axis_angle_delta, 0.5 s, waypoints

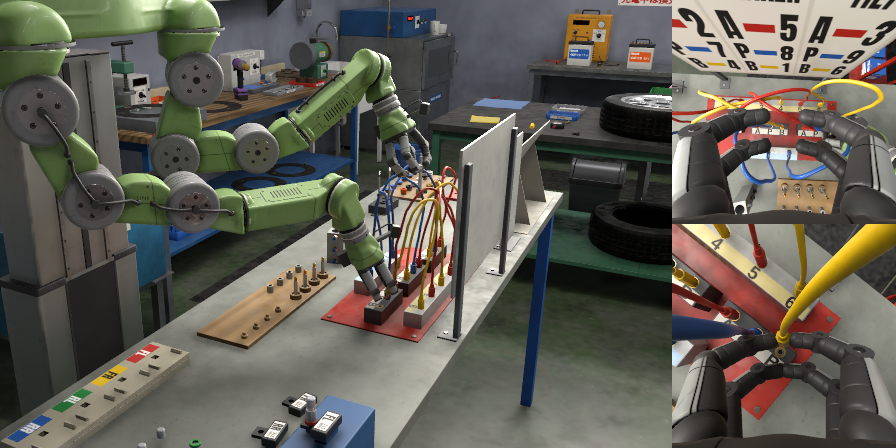R 477 307 68, 32 27 -91, 65 -76 1, 9, tips 18 -13 131, 18 12 131, -18 4 129, -18 -6 129. L 483 466 301, 48 1 -88, 4 -100 0, 27, tips 18 22 131, 18 -21 130, -18 -21 130, -18 21 130. Base. Camera 1014 -971 720, -43 84 -34, 89 46 1

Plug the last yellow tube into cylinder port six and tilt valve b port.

right position: -1.2 -0.4 -2.0; gripper: 0.0; thumb: 0.1 1.9 -1.5; index: -0.1 -3.0 -2.6; middle: 0.0 -2.6 -2.3; ring: 0.0 2.6 -2.2
left gripper: 2.7; index: 0.0 0.0 0.0; middle: 0.0 0.0 0.0; ring: 0.0 0.0 0.0
base: 0.0 0.0 0.0
